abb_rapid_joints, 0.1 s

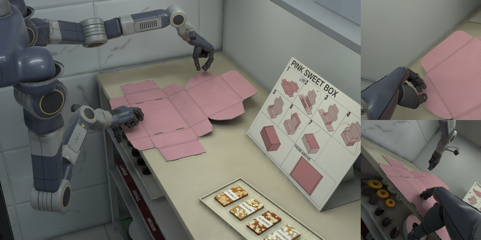R joints -19 -2 -39 99 -45 -49 50, 390 108 -10, 41 17 -90, 83 34 45, 94, tips 15 -8 124, 24 101 125, 6 102 125, -10 40 66, -21 39 60. L joints 20 75 -56 34 50 -62 6, 736 250 97, -7 0 -100, -100 4 7, 9, tips 15 -35 125, 24 -59 125, 6 -58 125, -10 -40 66, -21 -39 59. Torso joints 604. Base. Camera -31 -1352 984, 33 78 -54, 92 -39 0
T_ROB_R: MoveAbsJ [-19.3,-2.0,-39.0,99.4,-45.1,-48.5,50.1], vmax, fine, tool0;
T_ROB_R: g_MoveTo 94.2;
T_ROB_R: Set_thumb [14.5,-7.7,124.3];
T_ROB_R: Set_index [24.1,101.0,125.1];
T_ROB_R: Set_middle [6.4,102.0,125.0];
T_ROB_R: Set_ring [-9.6,40.2,66.2];
T_ROB_R: Set_little [-21.5,38.9,59.7];
T_ROB_L: MoveAbsJ [20.1,74.8,-55.8,34.2,49.8,-62.2,6.2], vmax, fine, tool0;
T_ROB_L: g_MoveTo 8.9;
T_ROB_L: Set_thumb [15.2,-34.7,124.6];
T_ROB_L: Set_index [23.8,-58.8,125.3];
T_ROB_L: Set_middle [6.0,-58.4,125.5];
T_ROB_L: Set_ring [-9.5,-39.9,66.3];
T_ROB_L: Set_little [-21.2,-39.2,59.5];
Set_torso [603.7];
Set_base [0.0,0.0,0.0];

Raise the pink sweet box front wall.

T_ROB_R: MoveAbsJ [-19.2,-1.5,-39.0,98.9,-43.6,-49.3,49.4], vmax, fine, tool0;
T_ROB_R: g_MoveTo 90.8;
T_ROB_R: Set_thumb [14.6,-7.9,124.6];
T_ROB_R: Set_index [24.5,98.5,125.6];
T_ROB_R: Set_middle [6.2,97.4,126.9];
T_ROB_R: Set_ring [-9.6,40.2,66.3];
T_ROB_R: Set_little [-21.0,38.9,60.1];
T_ROB_L: MoveAbsJ [19.0,75.5,-55.4,31.6,50.2,-61.3,5.0], vmax, fine, tool0;
T_ROB_L: g_MoveTo 39.3;
T_ROB_L: Set_thumb [15.2,-16.7,124.6];
T_ROB_L: Set_index [23.8,-76.8,125.3];
T_ROB_L: Set_middle [6.0,-76.4,125.5];
T_ROB_L: Set_ring [-9.5,-39.9,66.5];
T_ROB_L: Set_little [-20.9,-39.3,59.5];
Set_base [-0.3,0.1,0.0];
